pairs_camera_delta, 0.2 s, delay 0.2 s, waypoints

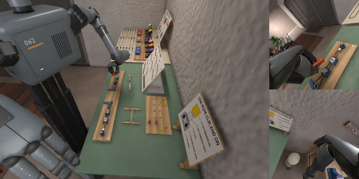R -168 118 255, -2 73 68, 88 33 -34, 96, tips 17 -13 122, 29 106 123, 6 107 125, -18 107 121. L -170 -142 1120, -2 73 68, 91 30 -30, 10, tips 17 -33 124, 25 -60 125, 6 -59 125, -13 -40 66. Base. Camera 794, 2 -73 -68

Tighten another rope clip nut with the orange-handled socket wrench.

R: position x=+0 y=+0 z=+0 | L: position x=+0 y=-3 z=-2 grip=-10 thumb thumb_x=+2 thumb_y=-15 thumb_z=-5 index index_x=-1 index_y=+8 index_z=-3 middle middle_x=+0 middle_y=+6 middle_z=-3 ring ring_x=+0 ring_y=+0 ring_z=-5 | base forward=+0 left=+0 turn_left=+0.0
